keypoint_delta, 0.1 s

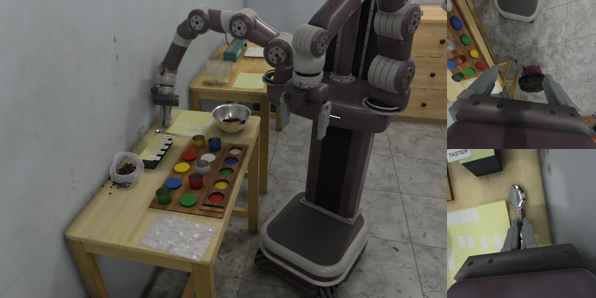R -279 738 1328, -12 89 -44, -97 0 25, 9. L 186 475 805, 0 100 0, 78 0 -63, 94. Base. Camera 755, -2 55 83, 100 4 0

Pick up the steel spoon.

R500501500495500501505500498 L500500500500500500500500500 B500500500
